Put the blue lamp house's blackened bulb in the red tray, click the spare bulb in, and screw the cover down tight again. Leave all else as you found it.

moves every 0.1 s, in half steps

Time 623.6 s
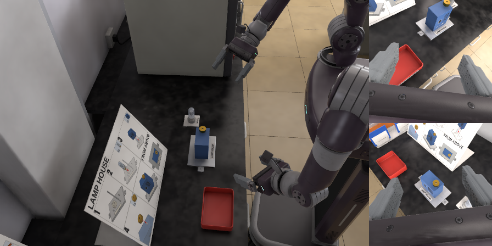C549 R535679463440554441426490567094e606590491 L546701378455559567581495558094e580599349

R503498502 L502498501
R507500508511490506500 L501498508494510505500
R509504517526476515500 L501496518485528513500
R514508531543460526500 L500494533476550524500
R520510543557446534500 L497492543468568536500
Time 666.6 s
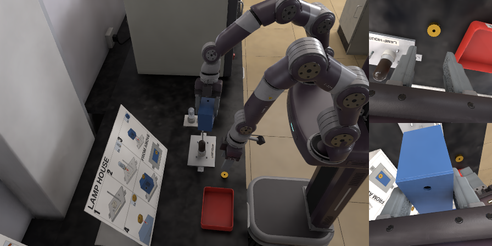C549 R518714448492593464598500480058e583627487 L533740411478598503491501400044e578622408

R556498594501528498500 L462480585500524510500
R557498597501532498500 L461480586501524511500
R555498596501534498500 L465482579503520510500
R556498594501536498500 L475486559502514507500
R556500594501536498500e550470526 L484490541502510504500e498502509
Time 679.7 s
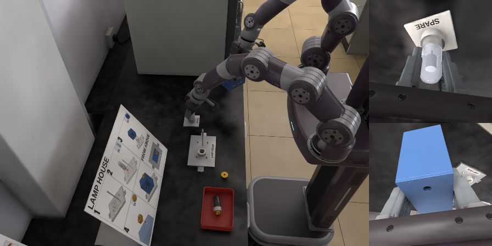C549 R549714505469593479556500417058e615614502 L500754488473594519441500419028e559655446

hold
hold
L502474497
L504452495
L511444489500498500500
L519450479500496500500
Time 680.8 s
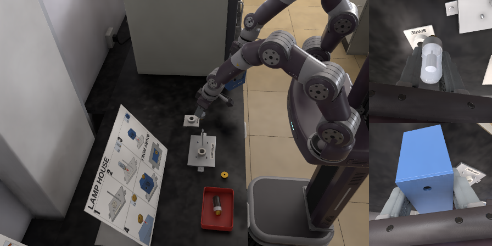C549 R549714505469593479556499417058e615614502 L513738473471594517450500413028e570634436

L563478422498484499500
L547484420498486499500
L528494418498486499500
L510504415498486499500
L496510414500486500500
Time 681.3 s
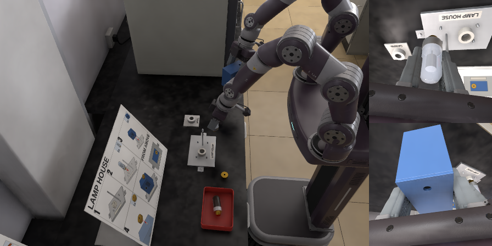C549 R549714505469593479556500417058e615614502 L524736452469594513462500408028e577625425

L479514423500488500500
L466516436500492500500
L464514452500494500500
L469510468
L483506482
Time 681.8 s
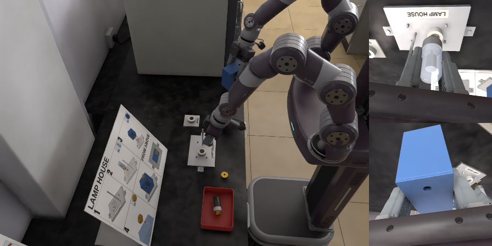C549 R549714505469593479556500417058e615614502 L516740438469594511468501405028e570627419

L496500492499500502500
hold
L503498500
hold
L499502502
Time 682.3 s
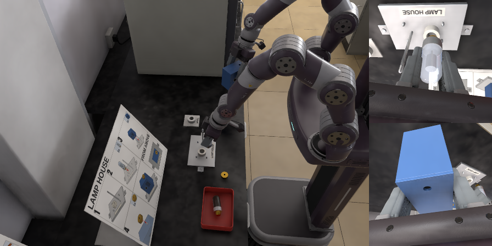C549 R549714505469593479556500417058e615614502 L516740437469594511468500405028e570628419

L486516505
L474532508
L474536508
L482532507
L492528504
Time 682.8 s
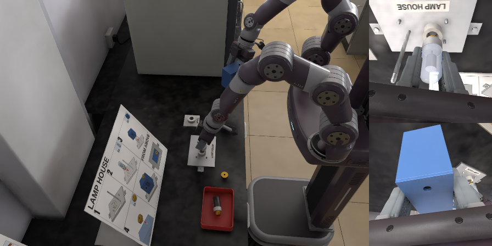C549 R549714505469593479556500417058e615614502 L510748439469594511468500405028e563635421

L502526501
L503520500
L504518498
L503516500
L504516498
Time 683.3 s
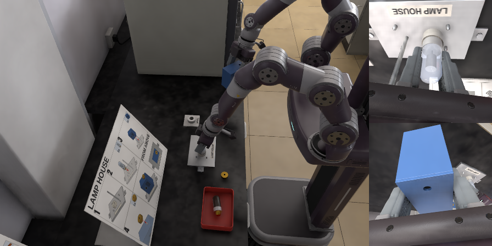C549 R549714505469593479556500417058e615614502 L510753439468594511468500405028e561638422

hold
hold
L504504498
L504496498
L504494498
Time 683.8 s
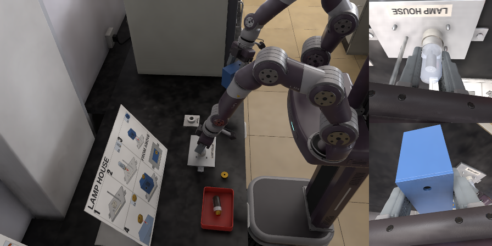C549 R549714505469593479556500417058e615614502 L509753439468594511468500405028e561639422

hold
hold
hold
L503498500
hold
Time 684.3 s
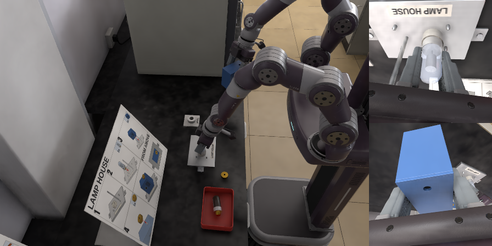C549 R549714505469593479556500417058e615614502 L509753439468594511468500405028e561639422

hold
hold
L503498500500500500514
hold
hold
L501498498
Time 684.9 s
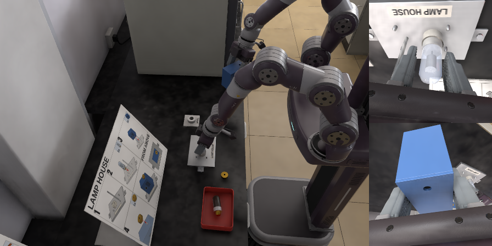C549 R549714505469593479556500417058e615614502 L510753439469594511468500405042e561639422

hold
hold
L514472495500500497500
R501498496 L525446491499500494500
R491496475500490500500 L531434489498498493500
R478496453500476500500 L537434485497496490500
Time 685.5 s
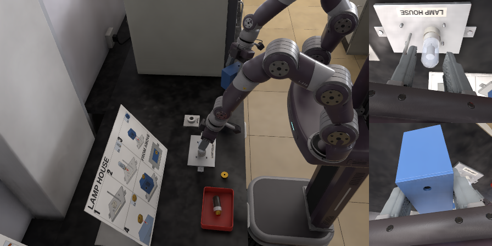C549 R547714502471593478560500420058e614614501 L515742437472595510469501405042e566631420

R461496429499464502500 L538446477497492488500
R450496411499458502500 L541464466497484488500
R446496400499456502500 L550482448499470484500
R447494398499458502500 L560494435501458483500
R449494400499460502500 L562512429502448481500
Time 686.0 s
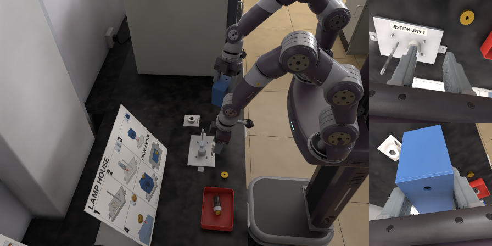C549 R534714478482593469585499448058e600617498 L527736425483598504494503400042e575622414

R447494401498462503500 L558526428502442481509
R444494402498464503500 L546538434501442483500
R444494402499468502500 L537542445501446486500
R448496404497470500500 L526536460500458490500
R450496408496472502500 L518524473499472494500
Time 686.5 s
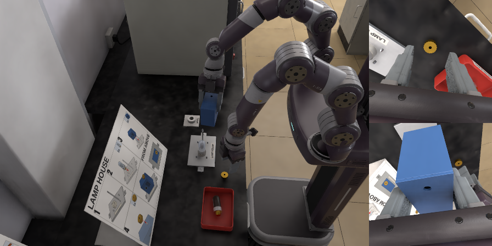C549 R520713452493593465597499476058e584624488 L537746411494600501540503408051e571626408

R457498424498476503500 L510510487500486497500
R467504442498482503500
R479520461498490503500 L504498501
R489538479499494502500
R496560489
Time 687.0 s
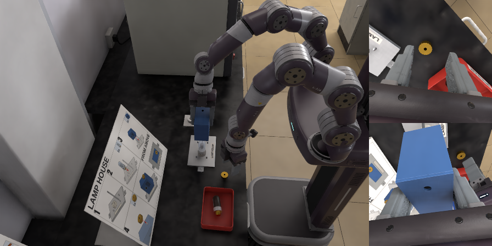C549 R513720439496593463599499489058e574633481 L538747410495600501543503410051e570626407

R500578497
R502584501499500502500
R502582504
R502566504
R503544502
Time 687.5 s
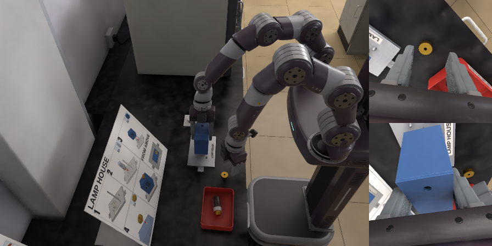C549 R513740439496593463599500489058e567644479 L538747410495600501543503410051e570626407

R503522502
hold
hold
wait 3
R500496503 L500498503
hold
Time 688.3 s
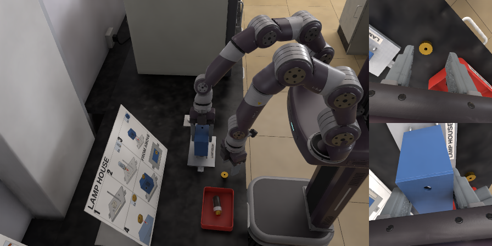C549 R513742439496593463599500489058e566646479 L538747410495600501543503410051e570626407

hold
hold
R504500501
R506504502
R506506502
R504506501
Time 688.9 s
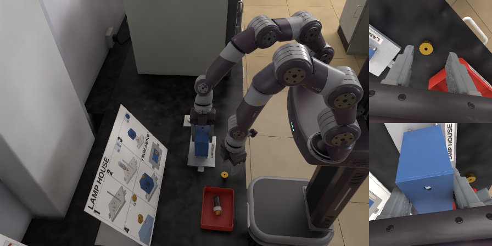C549 R513743440496593463599500489058e566646479 L538747410495600501543503410051e570626407

R503508500
R502510501
R503510502
R503508502
R502506501
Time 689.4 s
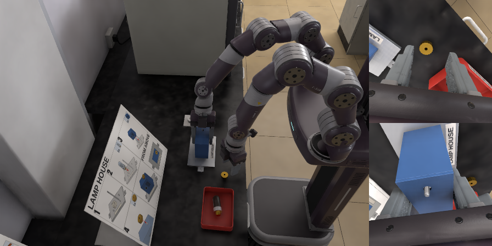C549 R514746440496593463599500489058e566648478 L538747410495600501543503410051e570626407

R502508501
R502506501
hold
hold
R502498501
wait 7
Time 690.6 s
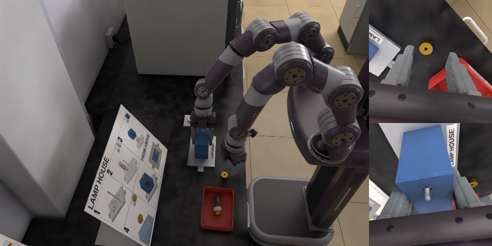C549 R513747439496593463599500489058e565649478 L538747410495600501543503410051e570626408

R502498501500500500520
hold
hold
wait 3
R505478514 L496514502498488499494
R508456526 L489530501498476496500
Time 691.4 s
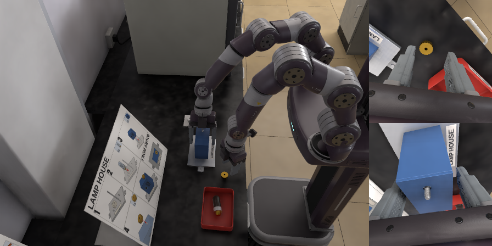C549 R514747440496593463599500489078e566648479 L537747410495600501544503410047e569628408

R509440537500502500500 L483542502499470494500
R511438544500504500500 L483546502501470496500
R518448555500510500500 L489542501500478497500
R528462565500516500500 L494534501498488499500
R537472576501522498500 L499528502500494500500
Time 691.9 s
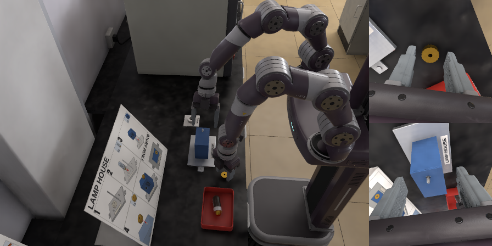C549 R517733453492593463598501481078e574635487 L533759410500600499564499423045e559638409

R543478589501526498500 L502524501
R545480595501530498500 L503514500
R547480597501532498500
R547480597501534498500
R546482594501534498500
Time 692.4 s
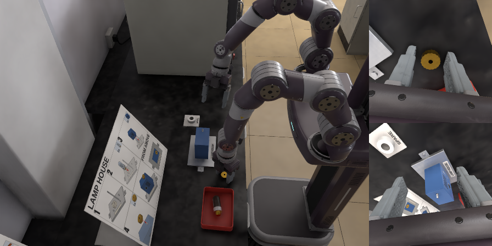C549 R527728476484593466591500458078e587625498 L533763410500600500565500424045e557641409

R544484587501534498500
R537486576501532498500
R529490558501524498500
R521492539501516498500
R513496520
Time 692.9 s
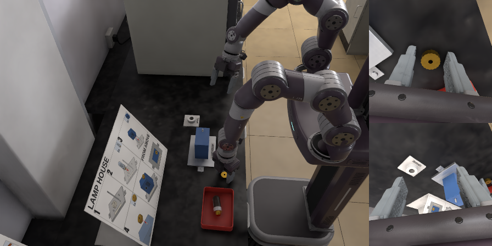C549 R535724495475592471576500435078e597621504 L533763410500600500565500424045e557641409

R505498506
hold
L500500500500500500460
L500500500500500500460
L503498500500500500460
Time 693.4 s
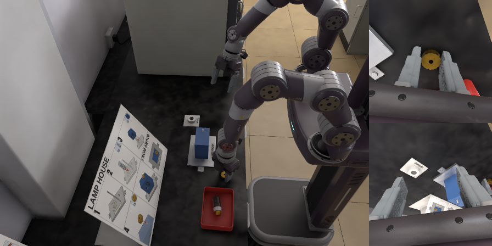C549 R536724497475593472575500434078e597621504 L533763410500600500565500424031e557641409

L503498500500500500490
L503498500500500500490
L500498500499500502490
hold
hold
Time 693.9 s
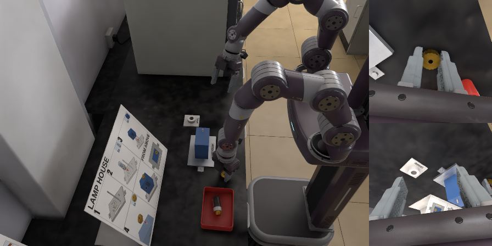C549 R536724497475593472575500434078e597621504 L533763410500600499565499424026e557641409

L503498500
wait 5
L501498498
hold
hold
hold
L500474500500496500500
L499448502500490500500
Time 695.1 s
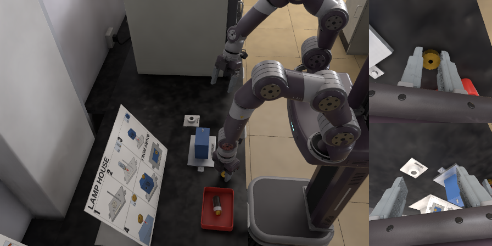C549 R536724497475593472575500434078e597621504 L533761410500600499566499425026e558639409

L497432508502470501500
L495426514501448498500
L488416519501428498500
R501500498 L487410523501418498500
L484418531501416498500
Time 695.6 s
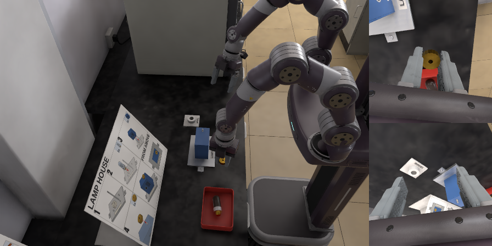C549 R536724497475593472575500434078e597621504 L531743413500600500591500459026e569626409

L481434538501420498500
L475452552500426500500
L471468564500430500500
L466484577500430500500
L460492585502430501500
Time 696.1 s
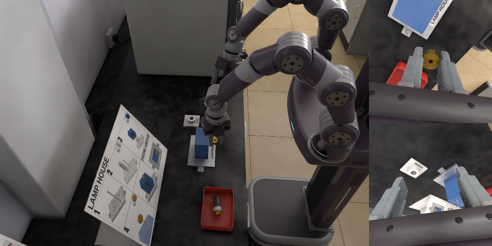C549 R536724497475593472575500434078e597621504 L524729427501600500596500528026e571624416

L461496583502432501500
L467498576502438501500
L474498560502450501500
L481500544502464501500
L489506527502478501500
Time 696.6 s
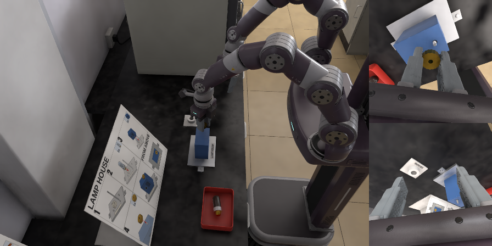C549 R536724497475593472575500434078e597621504 L514729447501600500565499576026e565630425

L496512512502488501500
L499516504
L502516501
L501508498
hold
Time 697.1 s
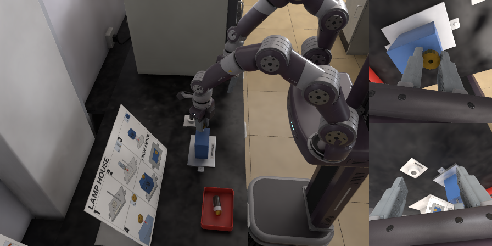C549 R536724497475593472575500434078e597621504 L513733449500600501561499579026e563633427

hold
hold
L503500500
L504504501497500500500
L506506499
L504508498
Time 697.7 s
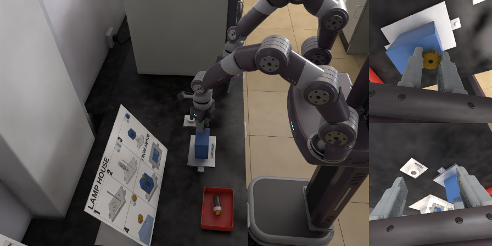C549 R536724497475593472575500434078e597621504 L514734449500600499561500579026e563633427

L501508498
L501508498
L501508498
L500512500
L500506500
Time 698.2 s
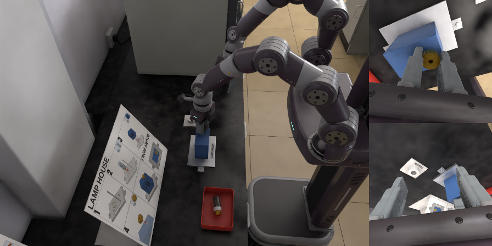C549 R536724497475593472575500434078e597621504 L514736449500600499561500579026e562635428

L501498498
L502498501
hold
hold
hold
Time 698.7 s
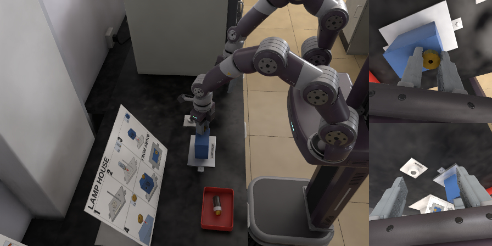C549 R536724497475593472575500434078e597621504 L514737449501600499561500579026e562635428

hold
L502500501502550501500
L502500501502600501500
L502500501500620500500
L503500502500620500500
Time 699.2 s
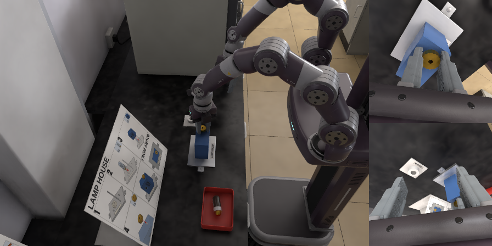C549 R536724497475593472575500434078e597621504 L514737449500600499597500522026e562635428

L503500502501622498500
L504502501501622498500
L506502502501622498500
L506502502501622498500
L507502500501622498500
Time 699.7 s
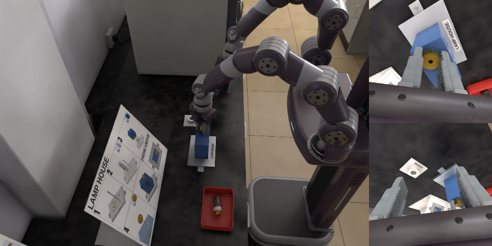C549 R536724497475593472575500434078e597621504 L513737449499600500562500422026e562634428

L507502500500620497500
L508502499500620497500
L508500499500622497500
L508500499498622499500
L508502496498622499500
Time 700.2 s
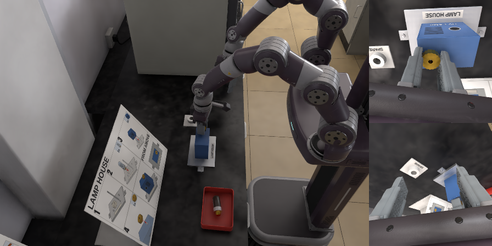C549 R536724497475593472575500434078e597621504 L513737449499600500457500410026e562634427

L508502496497622498500
L508502496497622498500
L506502495498622499500
L506502495498622499500
L505502494498622499500
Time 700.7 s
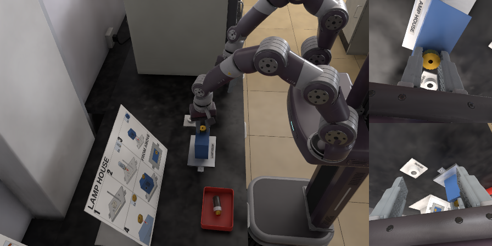C549 R536724497475593472575500434078e597621504 L514737449499600500400499500026e562634427

L504500495498622499500
L504500495498620499500
L502502494498620499500
L501502496498622499500
L501502496498622499500
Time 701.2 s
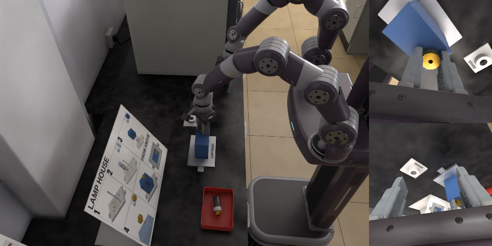C549 R536724497475593472575500434078e597621504 L514737449500600500456500590026e562635428

L501500496498622499500
L500500497500614500500
L500500497500572500500
L501500498499526502500
hold
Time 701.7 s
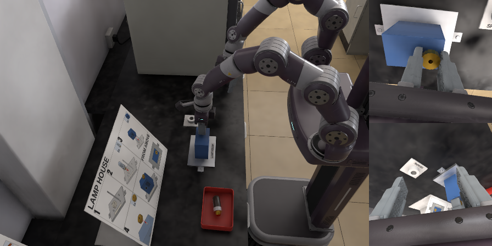C549 R536724497475593472575500434078e597621504 L514737449500600500520500598026e562635428

hold
L501502498500496500512
L501502498500482500500
L503500500499442502500
L503496500499404502500
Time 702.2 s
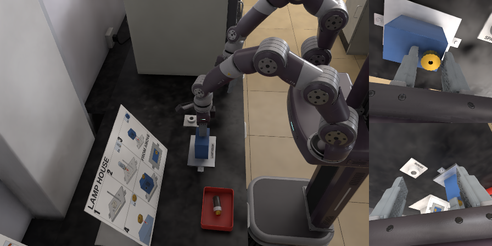C549 R536724497475593472575500434078e597621504 L514737449500600500490500600038e562635428

L504496498500386500500
L502498497500380500500
L501498498499380502500
L500498500499380502500
L501498498500382500500
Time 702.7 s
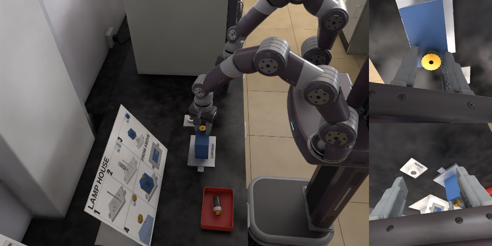C549 R536724497475593472575500434078e597621504 L514737449500600499407500536038e562635428

L503498500500382500500
L503498500500380500500
L501498498500380500500
L501498498500380500500
L503498500499380502500
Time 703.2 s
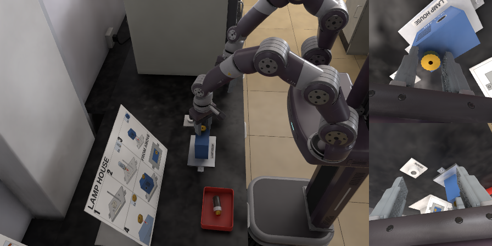C549 R536724497475593472575500434078e597621504 L514737449500600500427500432038e562635428

L503498500499382502500
L501498498502382501500
L501498498502382501500
L502498497500380500500
L503498500500380500500
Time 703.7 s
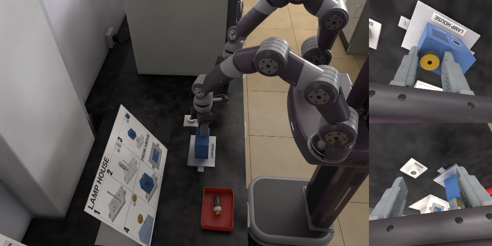C549 R536724497475593472575500434078e597621504 L514737449500600499528499404038e562635428

L503498500500382500500
L503498500499382502500
L501498498499380502500
L501498498500380503500
L501498498502382501500
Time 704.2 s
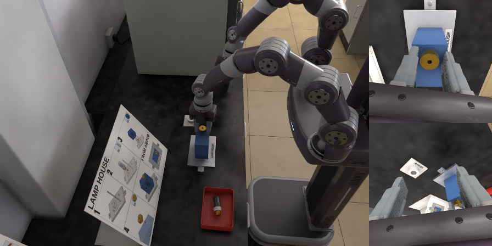C549 R536724497475593472575500434078e597621504 L514737449500600499598500483038e562635428

L503496500502382501500
L503496500500380500500
L503498500499380502500
L501498498499390502462
L501498498500430500500
